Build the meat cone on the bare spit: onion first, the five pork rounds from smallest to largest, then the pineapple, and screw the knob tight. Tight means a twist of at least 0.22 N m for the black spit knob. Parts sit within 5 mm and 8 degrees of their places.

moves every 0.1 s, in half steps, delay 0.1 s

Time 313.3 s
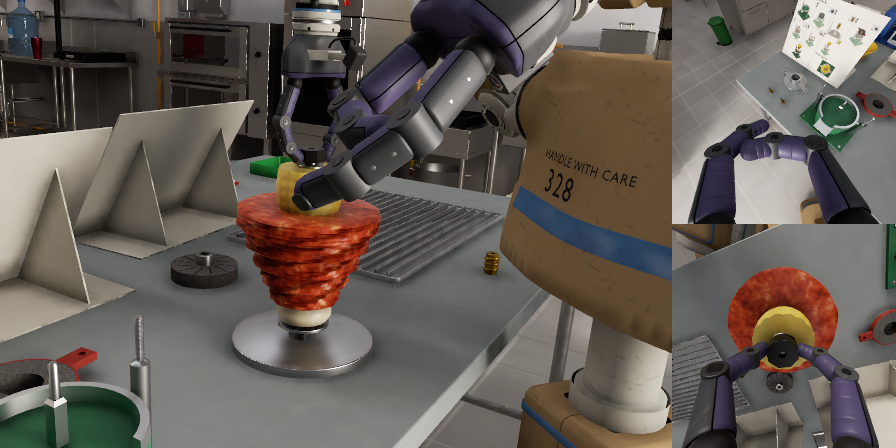C516 R496538467501600500416501446029t500475646i500521646e528465513 L499516331428566479472499596000t500472605i500475646e598484331

R498500506500560503500i500467484
R499498504500522503500t500524490
hold
hold
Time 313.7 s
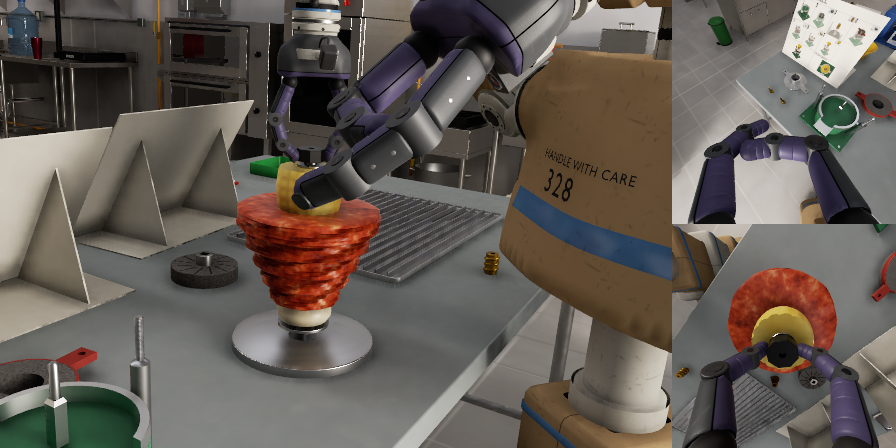C516 R496538467500600500402500480029t500475646i500521646e527466514 L499516331428566479472499596000t500471605i500475646e598484331

R499498504500496500500t500519493i500475489
R499498504500494500500t500507498i500491497
R501500506500494500500t500499500i500501500
R501500506500488500500t500497500i500503500
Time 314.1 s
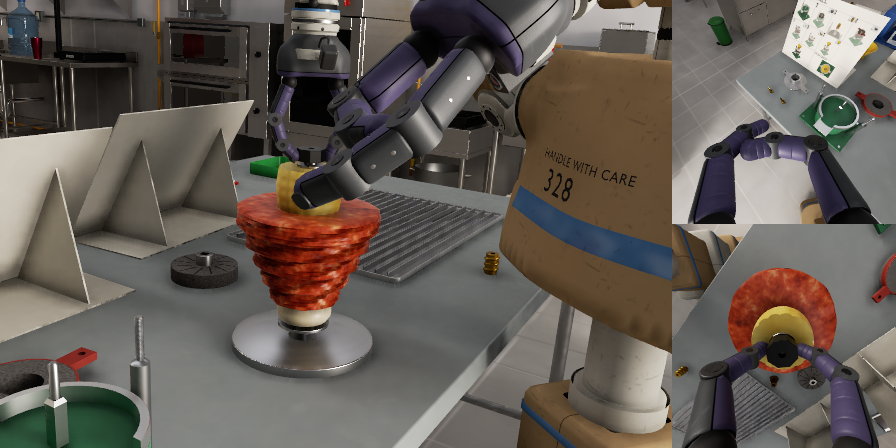C516 R495538467500600500402500478031t500474646i500521646e527466514 L499516331428566479472499596000t500472605i500475646e599484331

R501498506500452500500t500496500i500505500e509492494
R502498504500414500500t500495500i500509500
R503498502500398500500i500507501
R503498502500394500500t500499500
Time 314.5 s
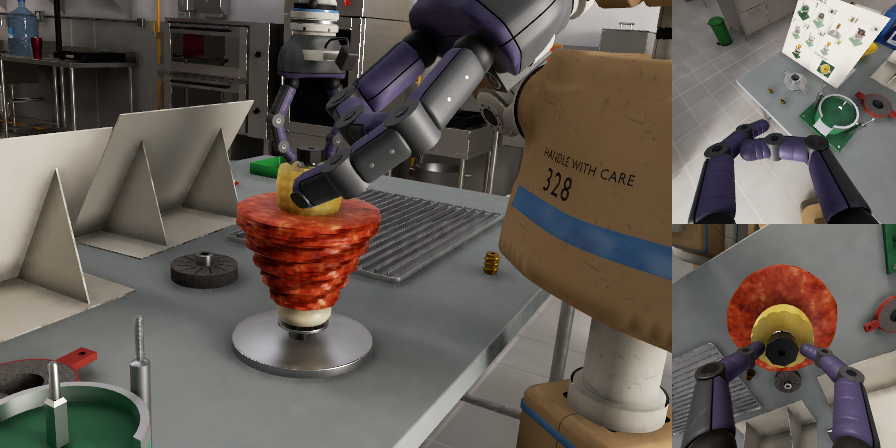C516 R495538468500600501421501438043t500469646i500528646e529464514 L499516331428566479472499596000t500471605i500475646e599484330

R503498502498396499500t500501500
R500498503498398499500e500502497
R500498503499396502500e495506496
R503498502499394502500
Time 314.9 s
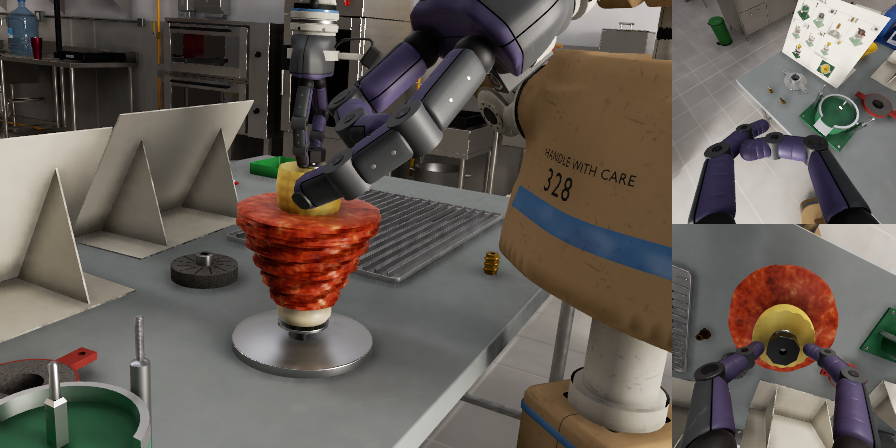C516 R495538467500600500488500401045t500469646i500531647e531463513 L499516331428566479472499596000t500471605i500475646e599484330

R503498502500394500500e499500494
R503498502500394500500e493504492
R500498503500394500500
R500498503500394500500e498502493
